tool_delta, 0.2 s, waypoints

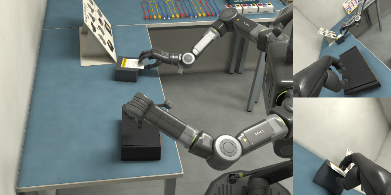R -2 1096 1575, -81 58 9, -57 -82 6, 28, tips 15 26 124, 24 68 125, 6 68 125, -10 40 66, -21 39 60. L -17 998 1041, -1 100 6, 18 6 -98, 24, tips 15 -27 124, 24 -67 125, 6 -67 125, -10 -40 66, -22 -39 60. Base. Camera 1175, 1 64 77, 100 -1 0

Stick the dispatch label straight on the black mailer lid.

R500504504500500500501t500500500i500500500m500500500r500500500l500500500 L500500500500500500501t500500500m500500500r500500500l501500499 B500500500
